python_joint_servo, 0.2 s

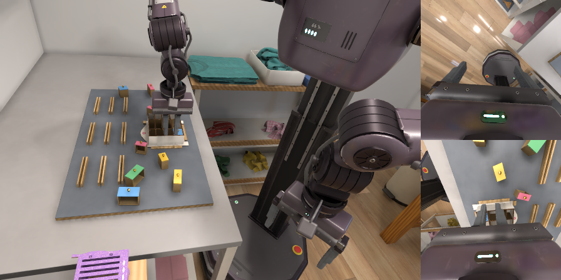R joints 92 65 -120 121 -65 -14 -92, 350 -271 93, 0 0 -100, 81 -59 0, 19. L joints 82 46 -103 110 -75 -11 153, 406 177 111, 0 0 -100, 0 -100 0, 110. Torso joints 805. Base. Camera 771 192 564, -63 -47 -62, -67 73 14
right.servo_j([1.597, 1.138, -2.093, 2.106, -1.128, -0.236, -1.605])
right.gripper.move(0.019)
left.servo_j([1.436, 0.805, -1.791, 1.928, -1.303, -0.198, 2.678])
left.gripper.move(0.110)
torso.move(0.805)
base.move(0.000, 0.000, 0.000)

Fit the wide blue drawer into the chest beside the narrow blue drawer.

right.servo_j([1.584, 0.946, -2.045, 1.915, -1.128, -0.144, -1.555])
right.gripper.move(0.024)
left.servo_j([1.433, 0.805, -1.792, 1.928, -1.300, -0.201, 2.677])
torso.move(0.807)
